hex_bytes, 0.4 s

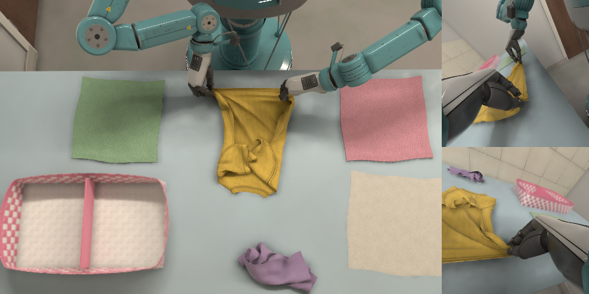R -38 1231 463, 27 94 -22, -56 -3 -83, 0, tips 14 40 125, 22 50 126, 4 48 125. L 188 1227 456, -26 97 4, 94 24 24, 0, tips 16 -41 125, 22 -55 127, 2 -48 126. Base. Camera 2042, 0 97 23, 100 0 0

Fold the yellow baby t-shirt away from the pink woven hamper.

8147EC8187EC7ED818FFF80080080080080080080080080080A81C80B7EC80081AFFF800800800800800800800800800800800800
